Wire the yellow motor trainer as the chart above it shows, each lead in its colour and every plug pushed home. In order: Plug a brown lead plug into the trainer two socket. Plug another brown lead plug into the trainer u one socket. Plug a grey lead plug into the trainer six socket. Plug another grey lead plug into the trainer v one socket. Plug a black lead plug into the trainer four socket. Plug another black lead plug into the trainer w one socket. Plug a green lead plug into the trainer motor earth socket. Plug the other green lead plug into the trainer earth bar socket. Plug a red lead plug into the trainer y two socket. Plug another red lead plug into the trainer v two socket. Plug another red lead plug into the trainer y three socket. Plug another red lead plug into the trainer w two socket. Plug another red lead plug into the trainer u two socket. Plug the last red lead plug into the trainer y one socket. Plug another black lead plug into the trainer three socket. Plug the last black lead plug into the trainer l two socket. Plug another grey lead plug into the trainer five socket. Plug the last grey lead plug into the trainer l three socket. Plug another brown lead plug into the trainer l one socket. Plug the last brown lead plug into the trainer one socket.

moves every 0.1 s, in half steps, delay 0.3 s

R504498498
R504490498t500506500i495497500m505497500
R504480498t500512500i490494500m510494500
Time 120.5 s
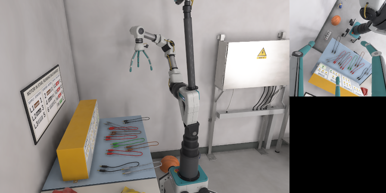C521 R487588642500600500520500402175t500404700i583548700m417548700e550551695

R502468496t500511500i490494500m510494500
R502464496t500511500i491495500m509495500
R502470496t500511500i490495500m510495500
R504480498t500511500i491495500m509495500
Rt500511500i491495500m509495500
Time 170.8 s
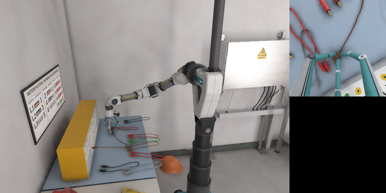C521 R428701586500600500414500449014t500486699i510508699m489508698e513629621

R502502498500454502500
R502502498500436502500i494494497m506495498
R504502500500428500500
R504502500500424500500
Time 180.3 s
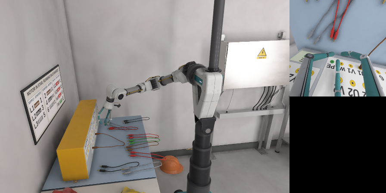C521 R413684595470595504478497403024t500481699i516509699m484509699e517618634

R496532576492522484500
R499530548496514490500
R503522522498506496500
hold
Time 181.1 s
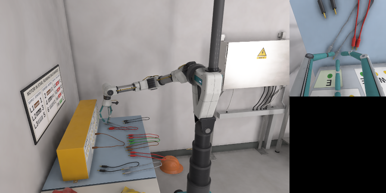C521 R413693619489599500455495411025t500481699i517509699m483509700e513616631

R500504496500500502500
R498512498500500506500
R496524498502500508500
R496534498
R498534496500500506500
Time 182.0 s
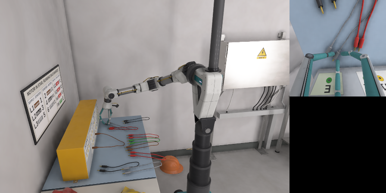C521 R412699619485599500455493411025t500481699i517509699m483509700e514618631

Rt500504501i497498501m504497500
Rt500499501i501500501m501500500
Rt500503499i496497499m505497498
Rt500507497i491494496m510494496
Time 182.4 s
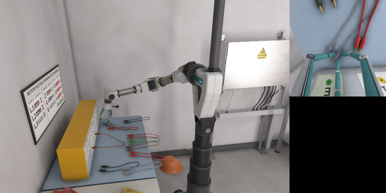C521 R412700619484599500455493411018t500484699i513508699m487508700e514619631

Rt500508497i491494496
Rt500508497i493494497m507494497
Rt500508498i496494498m504493498
R508504498500500490500
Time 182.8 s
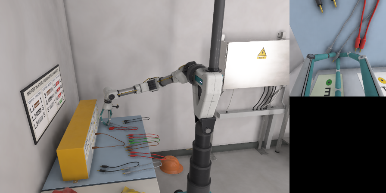C521 R412700620485599501455494411011t500486699i509507698m492507698e514619630

R520506501501500474500
R526506501501500468500t500504499i498497499m502496499
Rt500499500i500499500m500499500
R518504498500500486500t500499500i501500500m499500500
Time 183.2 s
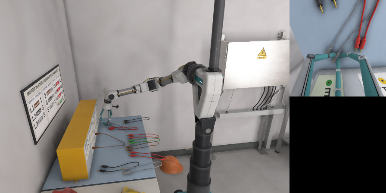C521 R412701620487599501455495411010t500486698i508507698m492507698e514619630

Rt500498500i502500500m498500500
Rt500498500i503500500m498501500
Rt500497500i504500500m498501500
Rm498501500
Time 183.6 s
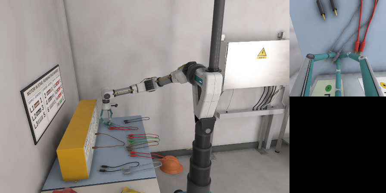C521 R415701620499600501455500411013t500485698i508508698m491508698e508618625

Rt500497501m498501501
R506496498i502501501m498501501
R506484498t500497501m497501501
R504470498t500497501
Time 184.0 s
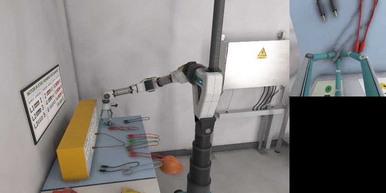C521 R415701620500600501455501411016t500483698i511509697m490508698e508618624

R502450496t500499500i499500500m499500500
R502450496t500501500i501500500m497501500
R502464496i503500501m497501501
Ri504500501m497501501e494488500
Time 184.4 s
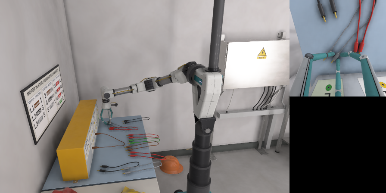C521 R416699620500600501455501411021t500480699i513509698m488509699e508617625

Rt500500501
Rm499500500
Rt500499500
hold
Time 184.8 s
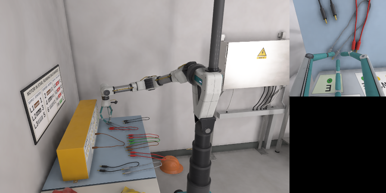C521 R416694619500600501455501411024t500481699i515509699m485510699e508615626

R502506498498510500500
R500518500498520500500
R500530500498522500500
R500534500
R500528498500508500500
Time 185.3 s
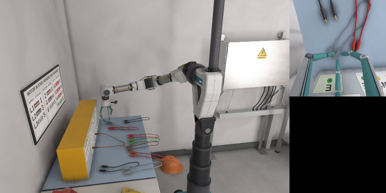C521 R415694620500600501454501411025t500480699i516509699m484510699e508614627

R502520498t500502500i498499500m502498500
R502510498t500504500i496498500m504497500
Rt500504500
Rt500504500i496498500m504498500
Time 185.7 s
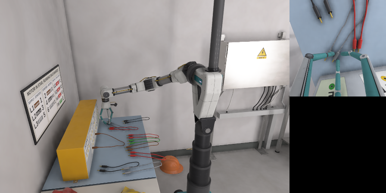C521 R415699620500600499446500416025t500480699i516509699m484510699e507616624

Rt500499500i496497500m504498500
Rt500499500m504497500
Ri496497500m504497500
Ri496497500m504497500
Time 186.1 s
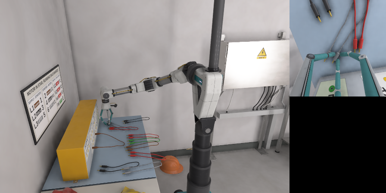C521 R415701620500600500445500417018t500484699i512508699m487508699e507617624

Ri496497500m504497500
Ri495497500m500499500
Ri495497500m499500500
Ri495496500
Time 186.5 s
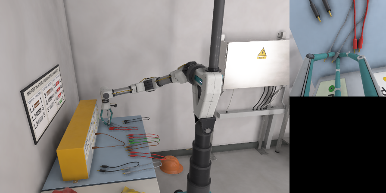C521 R415700620500600500445500417014t500482700i509506700m491506700e507617623

Rt500503499i497497498m504498498
Rt500507498i492494496m509495497
Rt500510497i490493495m511493496
hold
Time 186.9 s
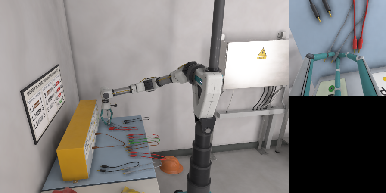C521 R415700620500600499445500417012t500481700i506505700m491505700e507617623

R504500498500496500500m507495497
R504500498500478500500i491493496
R504500498502462504500
R506502496508464516500
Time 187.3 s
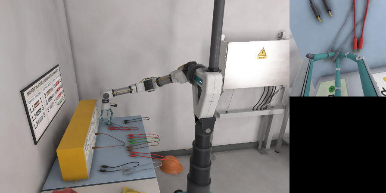C521 R415701620500600500445500417007t500483699i505504699m495504699e507617623

R512502496513478528500
R516502496517490540500
R518504494519496546500
R516504492519498548500i493491497m508494497
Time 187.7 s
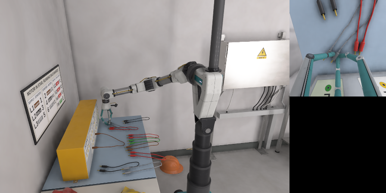C521 R415701620498600501458500409007t500483699i505504699m495504699e508617625

R516506490519498548500
R516506490519500548500
R514506490517500544500
R512506492511498532500
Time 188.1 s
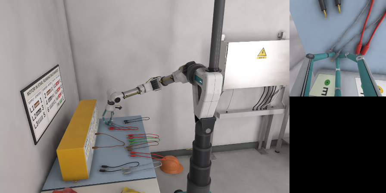C521 R415701620474596511461500408007t500483699i504505699m494504699e522620637

hold
R504502494
hold
Ri495491497m509495496
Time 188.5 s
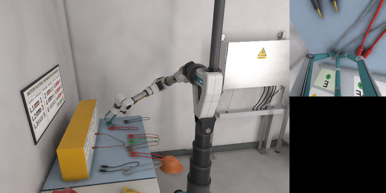C521 R415701620452585520461500408007t500483699i503504699m494503699e532623643

hold
Rt500510497m510494496
R504490496t500515495i489488494m515492493
R504476498m515491493
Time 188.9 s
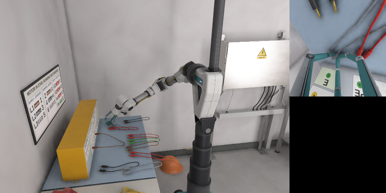C521 R415701620449584521462500408007t500482699i503504699m494503699e533623643

R506452504i489487493m515491493
R508430510500496500500i488487493
R511406520500494500500
R515386528500490500500e519430544
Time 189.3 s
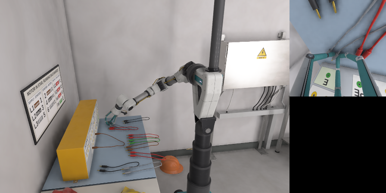C521 R416700619449584520462500408006t500483699i504504699m495503699e533622644

R519374538500488498500e527416551
R521366543500488498500
R523364545500486498500
R523362545498486498500
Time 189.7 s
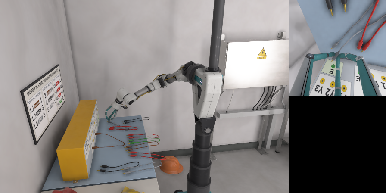C521 R417687622449584519465500407006t500483699i504504699m495503698e536615649

R527364539498486496500
R529364525500488496500
R536386485500486496500
R544414439500486496500
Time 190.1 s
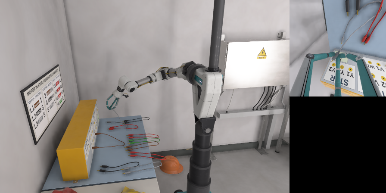C521 R420665629448584515472500404006t500483699i504503699m495503698e541601657

R545454401500486498500
R543488379500488498500
R539512367500488498500
R537524365500486496500
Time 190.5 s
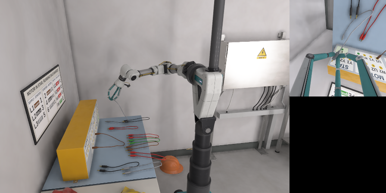C521 R425646629449585511479500402006t500483699i504503699m496503698e545592660

R533530365498486496500
R529534365498486496500e455548467
R523542367498486498500
R517548368500486498500
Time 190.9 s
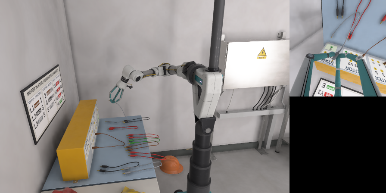C521 R431646609449586507486500401006t500483699i504503699m496503698e541596658

R511556370500486498500
R503562374500488498500
R495566376500488498500
R487566376500486498500
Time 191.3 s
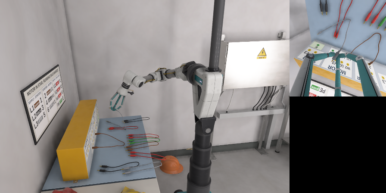C521 R435653587450587503494500400006t500483699i504503699m496503698e532606651

R473560377500486498500i489487493
R459554381500486498500
R443556392500486498500
R434564408500486498500
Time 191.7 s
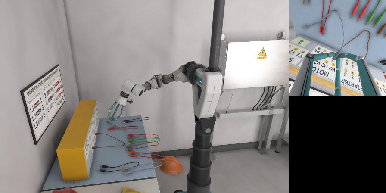C521 R434664566452587499501500400006t500483699i504503699m496503698e522617639

R442572434
R457576461500492500500
R476568481
R488556494
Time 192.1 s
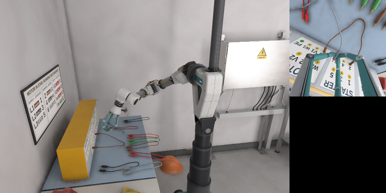C521 R426674548454588496509500400006t500483699i505503699m497503698e512625624

R496534496i487488493m512490493
R500518498
hold
hold
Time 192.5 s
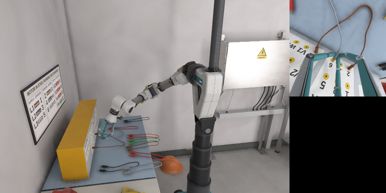C521 R420686543454589494513500401006t500483699i505503699m497503698e511629618

hold
hold
hold
R490498494500504496500
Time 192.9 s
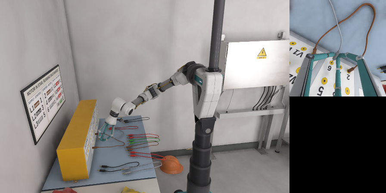C521 R419689543454589494513500401006t500483699i505503699m497503698e511630617

R480498489500506490500
R474498487502508486500
R476500487502508486500
R482500490
R490500494i486489493m512489493
R492500496500502498500
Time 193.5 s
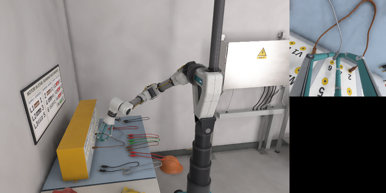C521 R417689542458590495510499401006t500483699i505503699m497503698e508630614

R494502496500502502500
R496500496500500512500
R500500498499500524500
R506496500497500538500
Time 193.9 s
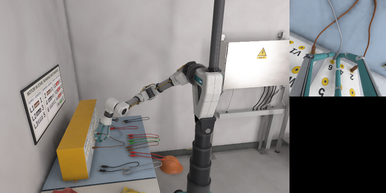C521 R414690541461592497508500400006t500483699i505503699m497503698e506629610

R508492498495500544500e547526541
R502490498497500530500
R498490496500500512500
R496492496500500500500i486490494m513491494
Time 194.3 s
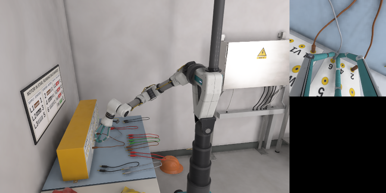C521 R413690541452588497507500400006t500483699i505503699m497503698e509631612

hold
hold
hold
hold
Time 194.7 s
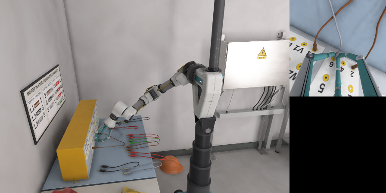C521 R413689541442581496507500400005t500483699i505503699m497503698e512633615

Rt500522492i476485488m521486488
R496498498t500528489i468481482m529482483
R492498496t500529488i467480481m529481482
R486496496500502500500i466480480m529481482
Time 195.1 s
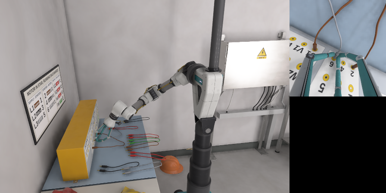C521 R413689541442582496507500400005t500483699i506503699m497503698e512633615

R482496496
R480496495500502500500
R480494493500502500500
R478494493
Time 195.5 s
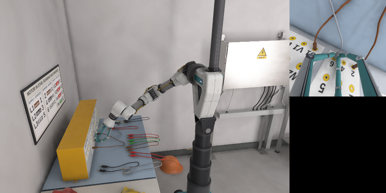C521 R411689541443582496507500400004t500485698i505504699m498504698e511633614

R478494493500502502500i465480479
R480496493500502502500
R486496494
hold
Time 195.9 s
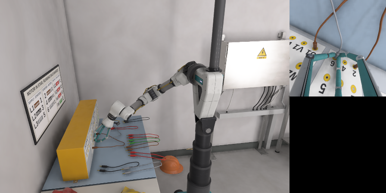C521 R410688541443582497505500400005t500485698i506503699m500504697e510633612

hold
hold
R494496496
R498496496t500521493i472485486m520485489
R502496496t500507498i490495496m507495497
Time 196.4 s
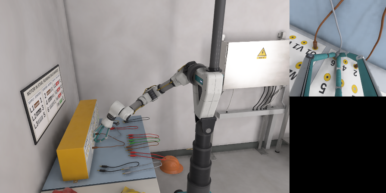C521 R409689541443582498504500400005t500485698i507503699m501504697e509633611

R504496496t500499500i501500500m500501500
Rt500499500i501500500m499501500
R504496498t500499500i501501500m499501500
R510490498t500499500i501501500m498501500
